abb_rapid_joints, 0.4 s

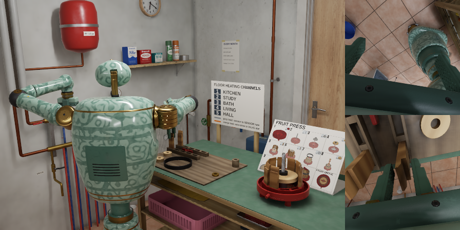R joints 98 23 -106 60 -108 93 139, 598 -194 112, 1 -1 -100, -75 66 -1, 28. L joints 155 73 -132 117 153 -122 81, 361 376 295, 0 0 -100, 0 -100 0, 110. Torso joints 385. Base. Camera -1484 -454 714, 97 12 -21, 11 -99 -3
T_ROB_R: MoveAbsJ [98.0,22.6,-106.3,60.1,-108.4,93.4,139.4], vmax, fine, tool0;
T_ROB_R: g_MoveTo 28.1;
T_ROB_L: MoveAbsJ [155.1,73.0,-131.8,116.7,152.8,-121.5,80.9], vmax, fine, tool0;
T_ROB_L: g_MoveTo 110.0;
Set_torso [385.0];
Set_base [0.0,0.0,0.0];

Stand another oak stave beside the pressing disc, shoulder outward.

T_ROB_R: MoveAbsJ [98.0,22.6,-106.3,60.0,-108.4,93.4,139.3], vmax, fine, tool0;
T_ROB_R: g_MoveTo 0.0;
T_ROB_L: MoveAbsJ [155.0,72.9,-131.8,116.7,152.8,-121.5,80.9], vmax, fine, tool0;
Set_base [0.1,0.1,0.0];
